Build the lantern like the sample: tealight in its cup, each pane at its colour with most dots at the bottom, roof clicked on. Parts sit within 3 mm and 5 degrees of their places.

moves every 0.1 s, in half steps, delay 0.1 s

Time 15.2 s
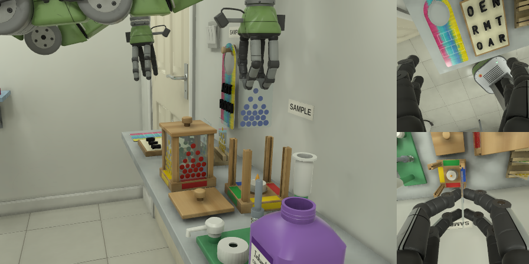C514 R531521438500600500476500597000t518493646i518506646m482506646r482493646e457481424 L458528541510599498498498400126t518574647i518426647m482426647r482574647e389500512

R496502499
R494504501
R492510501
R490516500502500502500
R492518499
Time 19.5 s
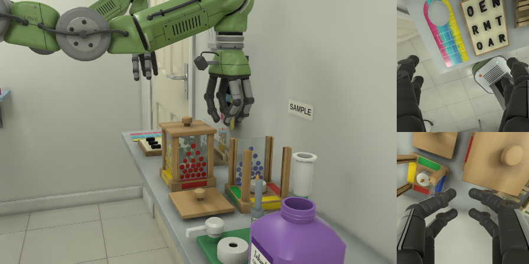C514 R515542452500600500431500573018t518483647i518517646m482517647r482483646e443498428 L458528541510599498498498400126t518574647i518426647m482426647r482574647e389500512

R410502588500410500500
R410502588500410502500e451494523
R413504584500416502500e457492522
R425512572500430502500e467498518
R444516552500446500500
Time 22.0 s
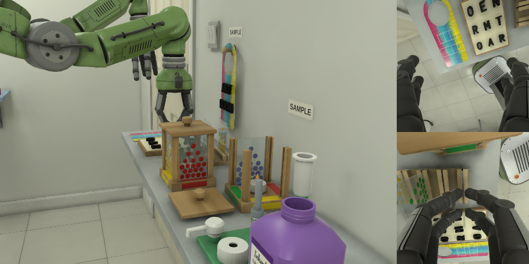C514 R485555483500600500403500476001t518493648i518510647m482510647r482492647e425504435 L458528541510599498498499400126t518574647i518426647m482426647r482574647e389499512

Rt500509496i500491496m500488495r500509496
R498496498t500516493i500482491m500479490r500517491
R498488498t500519490i500476487m500474486r500523487
R498468500r500522487
R498444500
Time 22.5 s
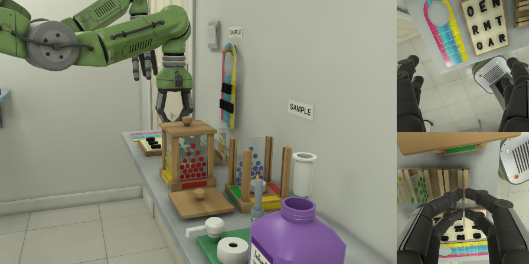C514 R485554483500600500403500476000t518496647i518509646m482508647r482494646e425504435 L458528541510599498498498400126t518574647i518426647m482426647r482574647e389499512

R496414501
R498394498
R501386496500506500500
R507392491498516500500
R522420476498538500500
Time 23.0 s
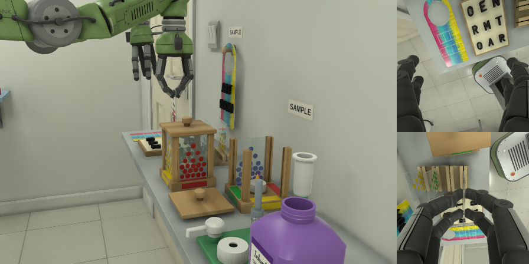C514 R485530483501600500402501479000t518496647i518509646m482508647r482494646e426492436 L458528541510599498498498400126t518574647i518426647m482426647r482574647e389499512

R538452461500562500500
R550478449500582500500
R557492444500594500500e534498488
R559500439500598500500e534492486
R559498439500598498500e534486484 Le500500502
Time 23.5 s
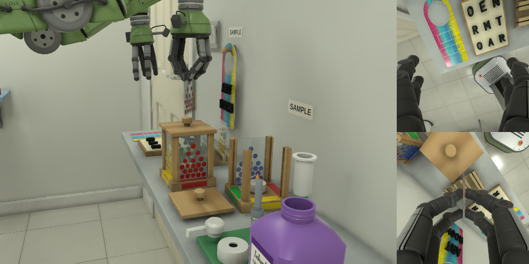C514 R497521471500600500410500543000t518496647i518509646m482508647r482494646e433485435 L458528541510599498498498400126t518574647i518426647m482426647r482574647e389499512

R557496440502598498500e534484484
R557496440502600498500e536484484
R559498441502600498500e540490485
R559500441500600498500e546502486
R559498441500600498500e548504486
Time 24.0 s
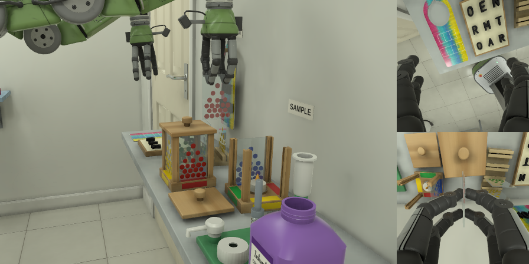C514 R513521456501600501477500597000t518496647i518509646m482508647r482494646e442481430 L458528541510599498498498400126t518574647i518426647m482426647r482574647e389499512

R559496439502598498500e548498484
R557496440502598498500e548498482
R557496440502600498500t500516491i500476487e552502481
R557496442502600498500e554504481
R557496442502596498500e553502479
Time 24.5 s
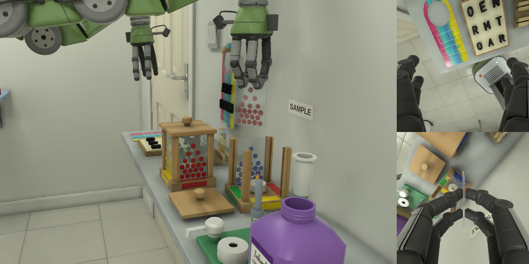C514 R530521440501600500562499578000t518496647i518509646m482508647r482494646e455481425 L458528541510599498498499400126t518574647i518426647m482426647r482574647e389500512

R550498449502588498500e547500480
R541498456502574498500
R526496471502548498500
R512494486500526498500
R499496496500510498500
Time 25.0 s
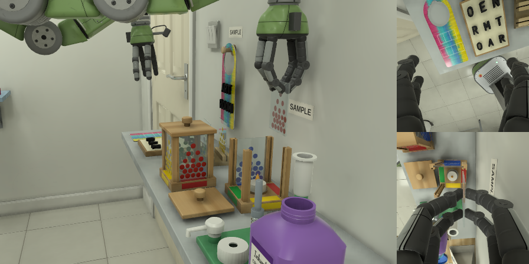C514 R541521429502600501596498526000t518496647i518509646m482508647r482494646e466480420 L458528541510599498498499400126t518574647i518426647m482426647r482574647e389500512

hold
hold
hold
R496502501
R496504503500498498500
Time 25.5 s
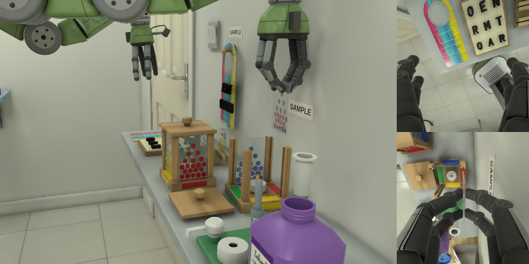C514 R541521428502600500597498524000t518496647i518509646m482508647r482494646e466481420 L458528541510599498498499400126t518574647i518426647m482426647r482574647e389500512

R495510505502496498500
R495516507501496496500
R494518503500496498500
R494516503
R496514501
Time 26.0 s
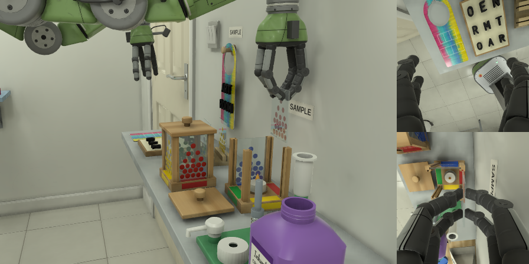C514 R541525429504600501596496527000t518496647i518509646m482508647r482494646e465484420 L458528541510599498498499400126t518574647i518426647m482426647r482574647e389500512

R496514501i500476486r500521488
R496508499
R496504499
hold
hold
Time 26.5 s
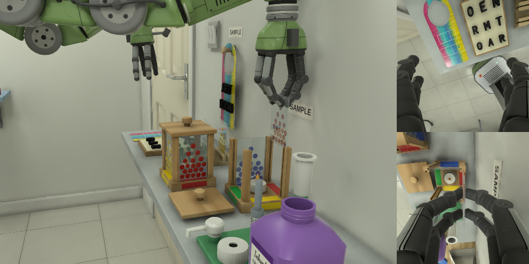C514 R541528429504600501596496527000t518496647i518509646m482508647r482494646e464486420 L458528541510599498498499400126t518574647i518426647m482426647r482574647e389500512

hold
R496502501
R496508501
R498524500
R500540500
R498556500
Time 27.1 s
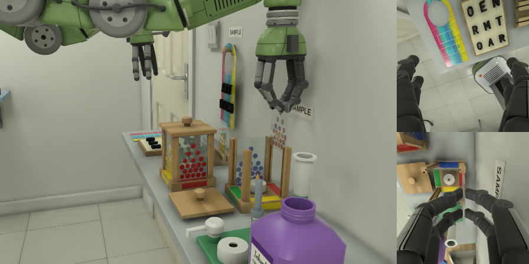C514 R542532430504600501596496527000t518496647i518509646m482507647r482494646e464487420 L458528541510599498498499400126t518574647i518426647m482426647r482574647e389500512

R498564500
R496568501
R496564499
R496550499
R496532499t500512494i500481491m500482491r500516492
